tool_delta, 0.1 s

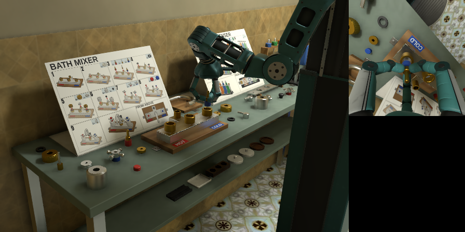R 123 425 1177, 0 100 0, -53 0 -84, 11, tips 0 -15 136, 12 7 136, -11 7 136. Base. Camera 526, 0 38 92, 100 -1 0

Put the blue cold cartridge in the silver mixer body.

R500500507500500500489t500504498i494496496m506497496 B500500500
